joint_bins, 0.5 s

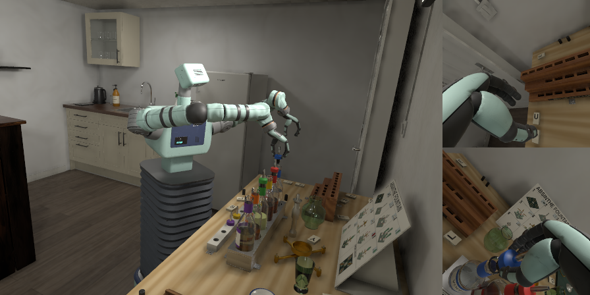R joints 118 1 -77 58 -125 80 -145, 467 254 1110, -1 0 -100, 87 50 -1, 24, tips 12 20 104, 18 57 106, 3 58 105. L joints -31 100 61 124 132 -143 150, 329 480 1160, 0 0 -100, -37 -93 0, 44, tips 13 -11 105, 18 -68 105, 3 -68 106. Torso joints 268. Base. Camera 1314 -672 1448, -79 57 -25, 57 82 6

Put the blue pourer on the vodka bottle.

127 123 128 120 129 127 125 31 128 128 128 128 128 128 128 128 128 128 128 127 128 127 129 127 142 128 128 128 128 128 128 128 128 128 128 128 128 128
